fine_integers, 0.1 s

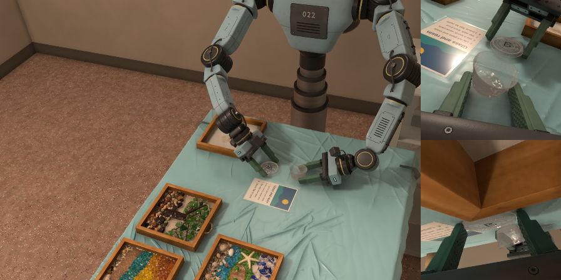R 588 12 15, 15 73 -66, -98 20 0, 66. L 582 126 14, 23 -90 -37, -97 -25 0, 48. Camera 1664 376 1124, -67 -36 -65, -41 91 -8
58752,1210,1543,-15130,18589,6831,6601,58237,12578,1375,17046,-13158,11522,4826

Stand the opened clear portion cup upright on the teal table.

58737,1226,1421,-15157,18609,6825,8201,58228,12602,1309,17057,-13156,11513,4282
